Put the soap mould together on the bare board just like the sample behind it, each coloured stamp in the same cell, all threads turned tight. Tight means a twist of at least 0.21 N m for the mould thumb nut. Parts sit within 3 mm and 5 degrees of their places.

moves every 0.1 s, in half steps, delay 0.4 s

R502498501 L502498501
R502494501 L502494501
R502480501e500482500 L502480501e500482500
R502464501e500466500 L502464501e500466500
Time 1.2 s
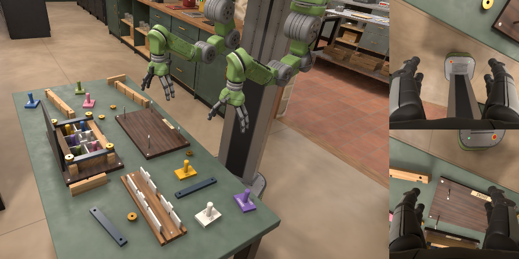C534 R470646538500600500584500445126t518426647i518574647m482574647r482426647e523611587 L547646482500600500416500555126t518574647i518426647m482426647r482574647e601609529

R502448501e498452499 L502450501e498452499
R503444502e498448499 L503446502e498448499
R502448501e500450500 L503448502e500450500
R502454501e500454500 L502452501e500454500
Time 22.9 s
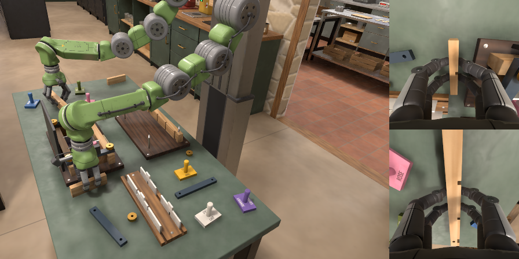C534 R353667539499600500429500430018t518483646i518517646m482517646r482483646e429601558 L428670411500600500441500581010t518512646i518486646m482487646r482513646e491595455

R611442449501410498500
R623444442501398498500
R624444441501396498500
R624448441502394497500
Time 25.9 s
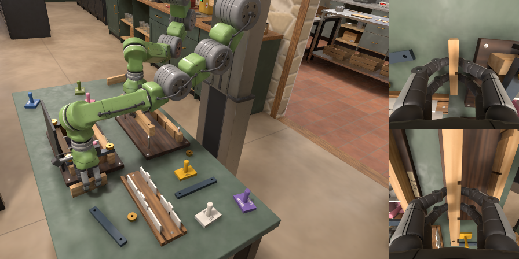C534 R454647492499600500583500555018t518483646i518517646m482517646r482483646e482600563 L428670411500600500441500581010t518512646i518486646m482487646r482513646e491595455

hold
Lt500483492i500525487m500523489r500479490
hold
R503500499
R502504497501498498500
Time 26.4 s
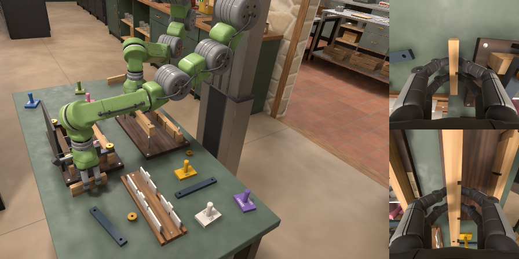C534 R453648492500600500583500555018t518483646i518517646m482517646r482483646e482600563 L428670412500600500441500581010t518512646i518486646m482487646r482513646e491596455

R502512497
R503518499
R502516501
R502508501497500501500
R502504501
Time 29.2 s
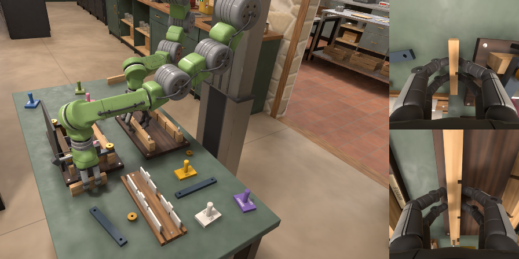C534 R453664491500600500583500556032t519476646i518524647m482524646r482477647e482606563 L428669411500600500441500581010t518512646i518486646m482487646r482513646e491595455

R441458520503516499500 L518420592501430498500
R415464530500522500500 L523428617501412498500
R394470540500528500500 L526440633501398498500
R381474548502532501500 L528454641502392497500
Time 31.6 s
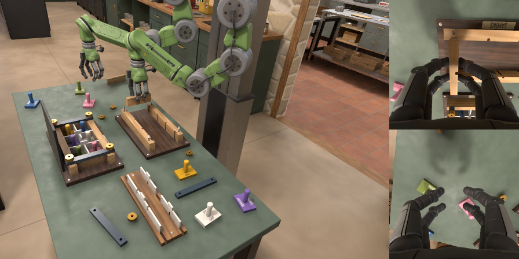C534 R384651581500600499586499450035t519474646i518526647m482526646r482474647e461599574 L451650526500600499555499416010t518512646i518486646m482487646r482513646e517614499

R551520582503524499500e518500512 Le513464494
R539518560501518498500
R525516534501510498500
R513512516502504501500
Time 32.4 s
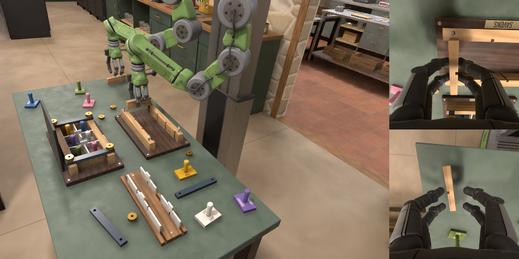C534 R403660620500600499563499422035t519474646i518526647m482526646r482474647e469602581 L451653526500600500555500416010t518512646i518486646m482487646r482513646e518616498

hold
hold
Le513464494
R504498498 L504500498
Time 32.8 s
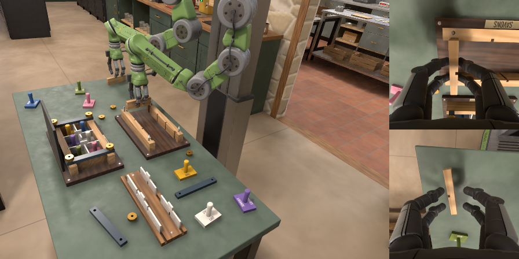C534 R404662620500600500562500421035t519474646i518526647m482526646r482474647e470603581 L450653526500600500555500416010t518512646i518486646m482487646r482513646e518616498

hold
L504500498r500480491
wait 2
L500502500500504500500
L500506500500508500500
L502512501
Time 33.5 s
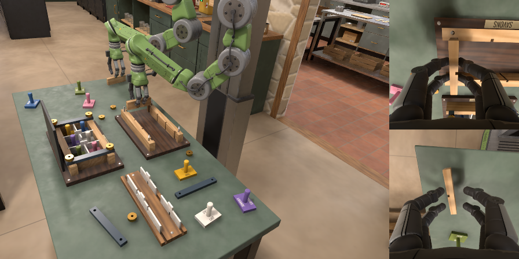C534 R404662620500600500562500421035t519474646i518526647m482526646r482474647e470603580 L451653525500600500555500416010t518512646i518486646m482487646r482513646e518616498

L503518499
L503516499e504502501
L503512499e504500501
Le502500501
hold
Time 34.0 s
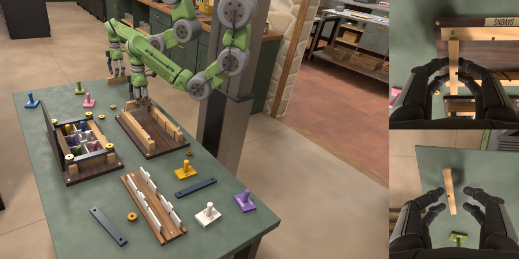C534 R404662620500600500562500421035t519474646i518526647m482526646r482474647e470603580 L450655525500600500552500415010t518512646i518486646m482487646r482513646e518617498

hold
hold
R500498500500494500500t500502500i500497500m500497500r500503500 L503506499
R498500503500490500500i500496499m500496499r500504499 L503514499
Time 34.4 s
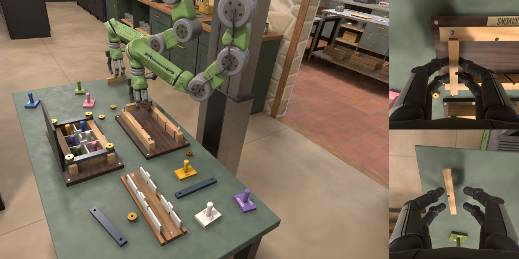C534 R404662620500600500562500421035t519474646i518526647m482526646r482474647e470603580 L450658525500600500552500415010t518512646i518486646m482487646r482513646e519617498

R496506507500486500500t500509498i500486496m500486496r500514496 L503526499
R497516505500486500500t500501500i500498500m500498500r500502500 L503532499
R498528503t500507499i500490498m500491498r500509498 L503530499
R502536501t500497501i500506502m500505502r500495502 L501520498t500487495i500519491m500517493r500484494
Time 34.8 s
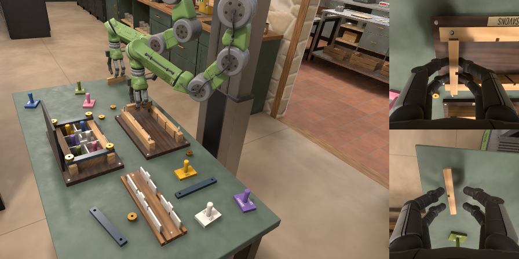C534 R404662620500600500564500423033t519475646i518525647m482525646r482475647e470603581 L450659526500600500552500415010t518512646i518486646m482487646r482513646e519617498

R503530499t500498501 Lt500496498i500507497m500506498r500495498
R503520499t500500501i500501502m500501502r500499502 L503502499t500501500i500499500m500499500r500501500
R503508499t500508501i500493501m500493501r500507501 Lt500501500i500499500m500499500
Rt500503499i500497499m500497499r500503499 Lt500501500i500498500m500498500r500501500
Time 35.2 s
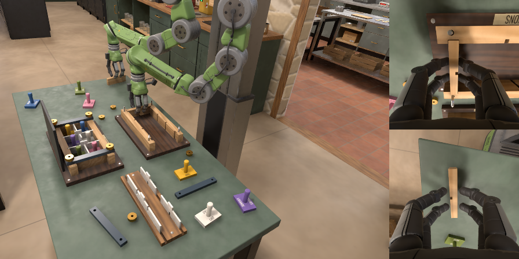C534 R402666621501600500569499428020t519481645i518517645m482517645r482483645e468603582 L450665526500600500552499415010t518512646i518486646m482487646r482513646e520619498

Rt500511496i500484494m500484494r500516494 Lt500502500i500498500m500498500r500502500
Rt500503500i500496500m500497500r500504500 L503498499t500507500i500495500m500494500r500506500
Rt500499501i500501501m500501501r500499501 L503490499t500509500i500493500m500492500r500508500
Rt500508497i500488495m500487495r500513495 L503478499t500507500i500495500m500494500r500506500
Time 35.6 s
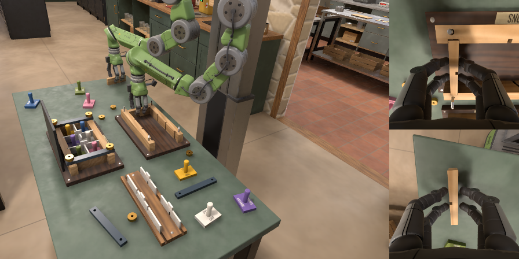C534 R403670621500600500569499428018t519483647i518517647m482517647r482483647e468605582 L450665525500600500552500415014t518514647i518484646m482485646r482515646e520620497

Rt500518490i500473485m500472485r500527485 L503458499
Rt500524487i500466479m500465479r500535479 L503438499
Rm500467480 L503428499
Ri500468481r500533480 L503432499
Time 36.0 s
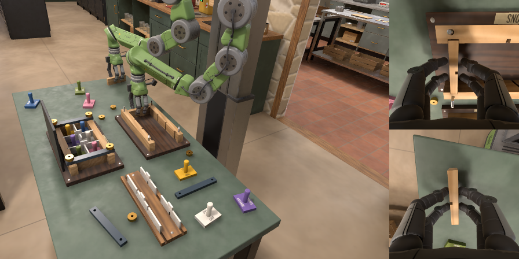C534 R403670621500600500569500428014t519484647i518515647m482515647r482485647e469605581 L450664525500600500552500415027t518521647i518479646m482479646r482521646e520619497

R503492499 L503448499
R503486499 L503466499
R501478496502508501500 L503484499
R497476491500520500500 L503494499
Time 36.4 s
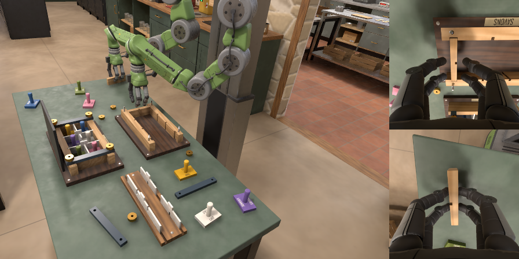C534 R403670621500600500569500428010t519487645i518512645m482513645r482487645e469605581 L450652525500600500552500415030t518523647i518477646m482477646r482523647e518616498

R492474480500542500500
R487476469500564500500
R482476459500586500500
R480478455500602500500
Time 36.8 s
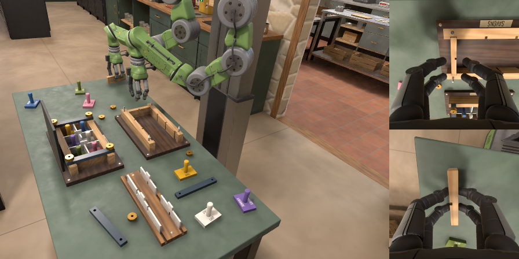C534 R402667621500600500567500425010t519487645i518512645m482513645r482487645e469605581 L450646525500600500552500415030t518523647i518477646m482477646r482523647e517611499

R476480453500608500500
R477482451500608500500
R480484455500598500500
R482486462499584502500
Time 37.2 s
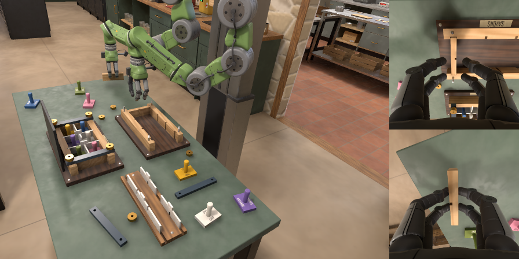C534 R399663614500600500523500403010t519487645i518512645m482513645r482487645e468605580 L450646525500600500552500415030t518523647i518477646m482477646r482523647e517611499

R489492473499560502500
R494494484499538502500
R500496493498518499500
R502498497
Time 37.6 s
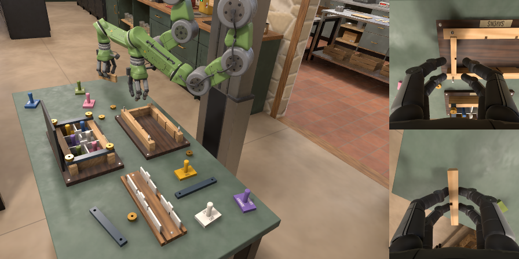C534 R394660605501600501453501412010t519487645i518512645m482513645r482487645e466607579 L450646525500600500552500415030t518523647i518477646m482477646r482523647e517611499

hold
R503498499499500502500
hold
hold
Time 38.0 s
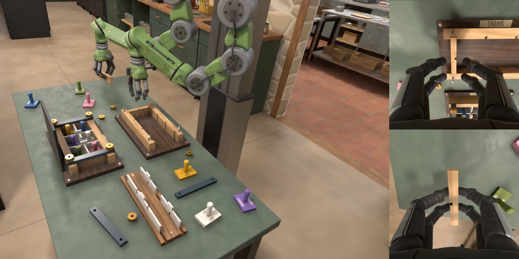C534 R392659602501600500433501426010t519487645i518512645m482513645r482487645e465608578 L450646525500600500552500415030t518523647i518477646m482477646r482523647e517611499

B500501500
B497507500
B492518500
B487532500
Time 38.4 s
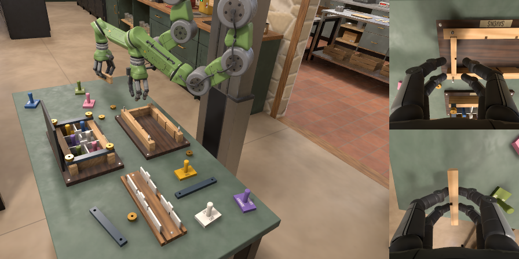C534 R392659602500600499433500426010t519487645i518512645m482513645r482487645e465608578 L450646525500600500552500415030t518523647i518477646m482477646r482523647e517611499

R512492493502500501500 B482544500
R513490492 B478553500
B476558500
B476560500
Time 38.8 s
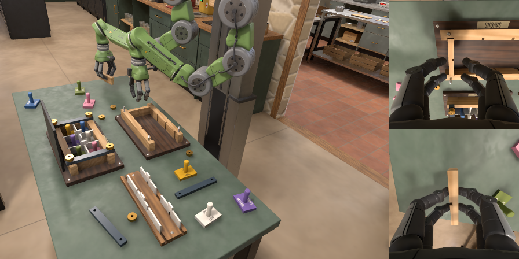C534 R395660600501600499433500426010t519487645i518512645m482513645r482487645e468608576 L453646524501600499552499414030t518523647i518477646m482477646r482523647e520611497

Le499492502 B476559500
B478554500
B482545500
B486534500
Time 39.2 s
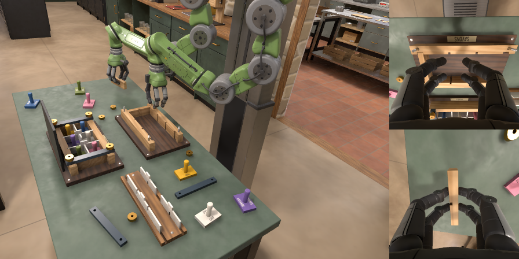C534 R417658585500600500433500426010t519487645i518512645m482513645r482487645e486608564 L475646509500600500552500415030t518523647i518477646m482477646r482523647e539611484

B491521500
hold
hold
hold
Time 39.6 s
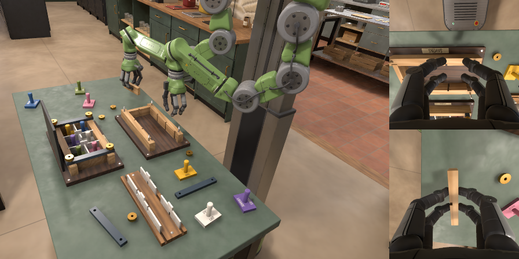C534 R435658573500600500433500426010t519487645i518512645m482513645r482487645e505608551 L493646497500600500552500414030t518523647i518477646m482477646r482523647e557611471

Le507492497
Re500502500 Le506486499
hold
hold
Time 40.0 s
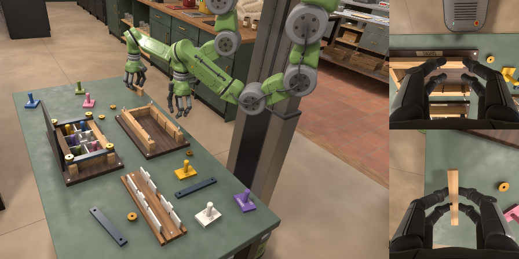C534 R438659571500600500433500426010t519487645i518512645m482513645r482487645e510608548 L496646495500600500552500415030t518523647i518477646m482477646r482523647e562611468

hold
hold
hold
R497490491500496500500 L498500489500494500500t500498500i500501500m500501500r500499500
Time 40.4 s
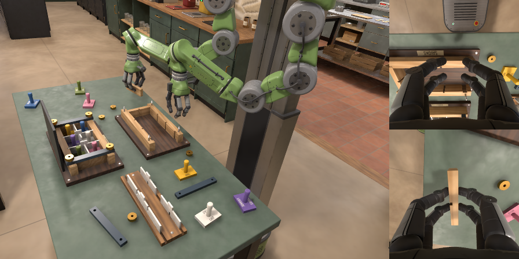C534 R438659571500600500433500426010t519487645i518512645m482513645r482487645e510608548 L496646495500600500552500415030t518523647i518477646m482477646r482523647e563609468

R493478474500492500500 L497502472500488500500t500497499i500502499m500502499r500497499
R484466448502484501500e495496497 L495502443500476500500t500493497i500510497m500509497r500490497e507494483
R475462426500478500500e490502493 L488504420500464500500t500499500i500501500m500501500r500499500e507488478
R466456400500470500500e484502492 L479504395499452502500t500495499i500507499m500507499r500494499e503486473
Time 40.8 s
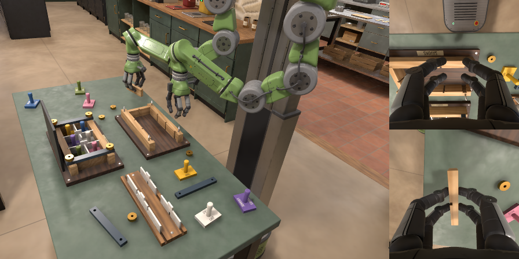C534 R437659571500600500433500426010t519487645i518512645m482513645r482487645e510608548 L495646495500600500552500415030t518523647i518477646m482477646r482523647e563609468

R462456383498464499500e480500487 L476508378499444502500t500502502i500497502m500498502r500503502e497494472
R467452370498460499500 L472506368499440502500t500501501
R476454366498460499500 L473508364500438500500
R493456363500460500500 L473508364499438502500
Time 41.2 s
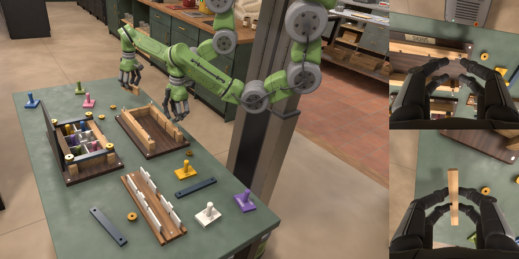C534 R433652560500600500443500418010t519487645i518512645m482513645r482487645e508608546 L493647483501600500568500427021t518519646i518482645m482482645r482518645e564608465

R511460365499460502500 L475508365497438501500m500499500
R528466367497460501500 L475508365497438501500
R546474374497462501500 L473508364497438501500
R564484382498462499500 L473510364499438502500
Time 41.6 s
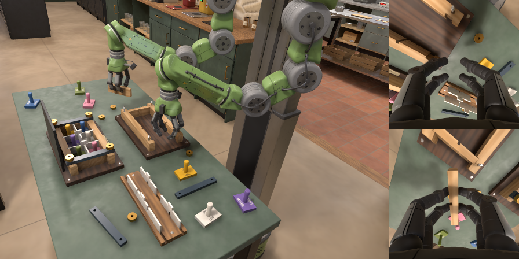C534 R427644534500600501468501405010t519487645i518512645m482513645r482487645e501605540 L487649456500600501592500461023t518519647i518480647m482481647r482519647e561608459

R582492391498460499500 L472510366499438502500
R598498404498460499500 L474510370497440501500
R609504416498460499500 L476508381497446501500
R617508429498460499500 L482508404496456502500
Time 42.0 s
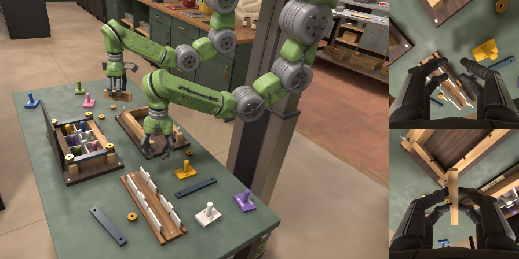C534 R433638507499600500495500400010t519487645i518512645m482513645r482487645e501601532 L481651428501600501600499504023t518520647i518480647m482480647r482520647e554608451

R622514440498460499500 L487508429498468503500
R622520451499462497500 L492510461498480503500
R614524463499466497500 L495508482499490502500
R592528475499472497500 L498506496
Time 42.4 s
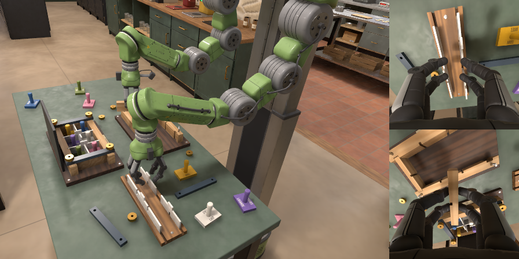C534 R453638487499600500523500403010t519487645i518512645m482513645r482487645e511601529 L476654403501600501590498543023t518520647i518480647m482480647r482520647e544605438

R569532483498480499500 L500504500
R542536492498488499500
R518538498
R504536501
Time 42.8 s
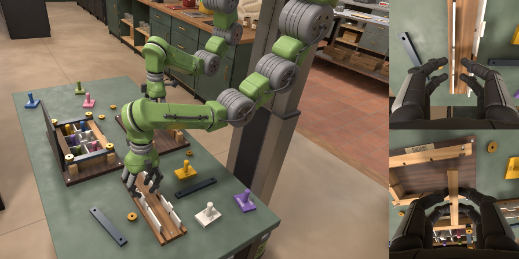C534 R476642477499600500547501412010t519487645i518512645m482513645r482487645e522605532 L474656395500600501584499554023t518520647i518480647m482480647r482520647e540603433

R502530501
R502520501
R503512502
R503504502500500500500
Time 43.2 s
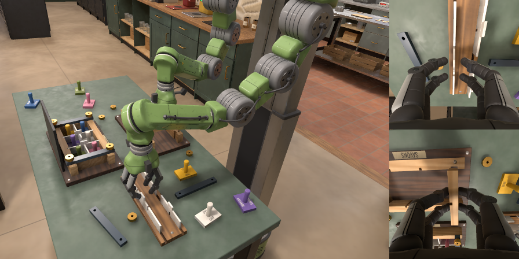C534 R483649475500600500554500416010t519487645i518512645m482513645r482487645e526610535 L474657395500600500584500554023t518520647i518480647m482480647r482520647e540603433

hold
hold
hold
hold
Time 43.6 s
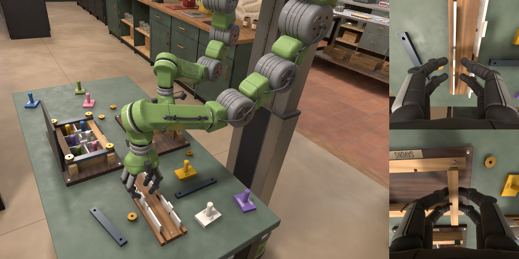C534 R483653475500600500554500416010t519487645i518512645m482513645r482487645e527613536 L474657395500600500584500554023t518520647i518480647m482480647r482520647e540603433

hold
R501500503
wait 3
R503502499500498500500
R504508498
R504514498500498500500
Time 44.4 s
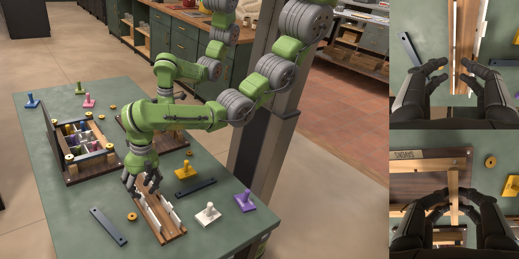C534 R483654476500600500554500416010t519487645i518512645m482513645r482487645e527613536 L474656395500600500584500554023t518520647i518480647m482480647r482520647e540603433

R503518499
R502516501
R502510501
hold
R502500501
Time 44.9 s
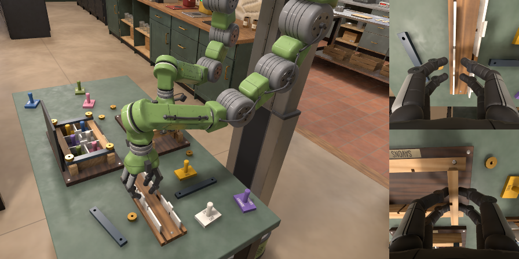C534 R483656475500600500555500416010t519487645i518512645m482513645r482487645e527613536 L474657395500600500584500554023t518520647i518480647m482480647r482520647e540603433

hold
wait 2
R502506501t500520490i500470483m500468481r500532481 L502504501499498502500t500499500i500502500m500501500r500498500
R502514501t500519490i500471484m500469482r500531482 L503512502t500495498i500508498m500507498r500492498
R502526501t500519491i500472485m500470483r500530483 L503524502t500498500i500503500m500502500r500497500
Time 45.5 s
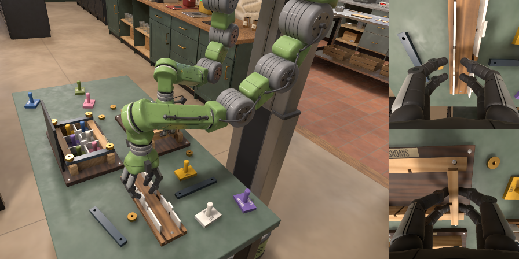C534 R483658475500600500555500416010t519487645i518512645m482513645r482487645e527615536 L474657395500600500584500554023t518520647i518480647m482480647r482520647e540603433

R501532503t500518491m500471483 L502534501500498500500t500497499i500505499m500504499r500495499
R502530504i500473485r500529483 L503540499t500494498i500509497m500509497r500491497
R502520501t500514494i500479490m500478489r500523489 L502540501t500500501i500498501m500499501r500502501
R502510501t500505498i500493497m500492497r500508497 L503530502t500502501i500496501r500504501
Rt500499500i500501500m500501500r500499500 L502518501t500501502i500498502m500498502r500502502
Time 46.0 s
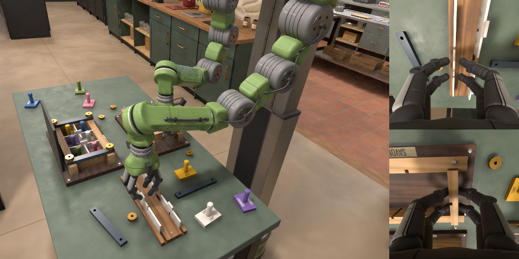C534 R483661475500600500555500416010t519487645i518512645m482513645r482487645e527616536 L474659395500600500584500555016t518516646i518485646m482484646r482515646e541604433

Rt500499500i500501500m500501500r500499500 Lt500496501i500504501m500503501r500496501
Rt500498500i500501500m500501500r500499500 Lt500495500i500505500m500505500r500495500
Rt500498500i500502500m500501500r500498500 L502498501t500494500i500505500m500505500r500495500
R502496501t500495500i500505500m500505500r500494500 Lt500494500i500506500m500506500r500494500
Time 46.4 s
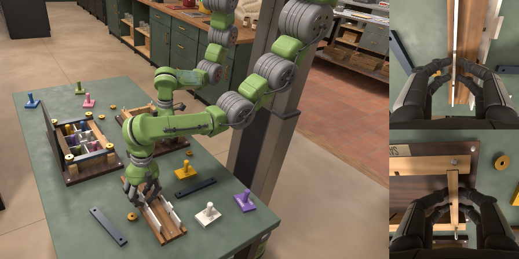C534 R483666475500600500555500416010t519486645i518513645m482513645r482487645e527617537 L474667395500600500583500556013t518515646i518486646m482485646r482514646e541605433

R502484501t500494500i500507500m500507500r500493500 Lt500495500m500505500
R502468501t500495501i500506501m500506501r500494501 Lt500499500i500501500m500506500r500494500
R499452502m500504501 Lt500491496i500512494m500512494r500488494
R496444502i500502501 Lt500483490i500524486m500523486r500477486
